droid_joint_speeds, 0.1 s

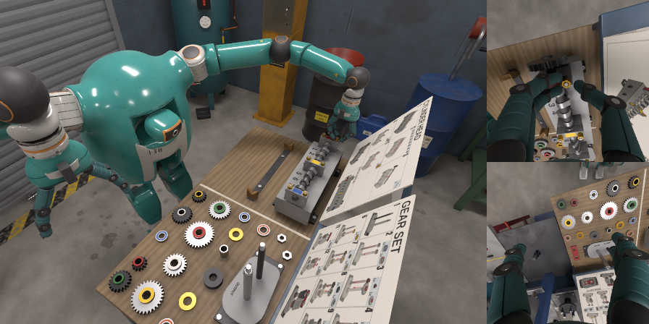R joints 125 85 -84 96 -62 107 131, 417 -319 1206, 0 1 -100, 0 100 1, 126, tips 0 -75 146, 12 74 147, -12 74 147. L joints 89 75 -79 59 -78 87 -1, 544 495 979, 0 -1 -100, 100 -6 0, 17, tips 0 18 146, 12 -16 147, -12 -16 146. Torso joints 473. Base. Camera 845 -343 1629, -49 52 -70, 72 69 1

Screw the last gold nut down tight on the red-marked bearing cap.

[0.00, 0.01, 0.00, 0.01, 0.00, 0.00, 0.00, 0.00, 0.000, 0.000, 0.000, 0.000, 0.000, 0.000, 0.000, 0.000, 0.000, 0.02, 0.04, -0.04, 0.07, 0.01, -0.05, 2.16, 0.87, 0.000, 0.000, 0.000, 0.000, 0.000, 0.000, 0.000, 0.000, 0.000, 0.000, 0.000, 0.000, 0.00]
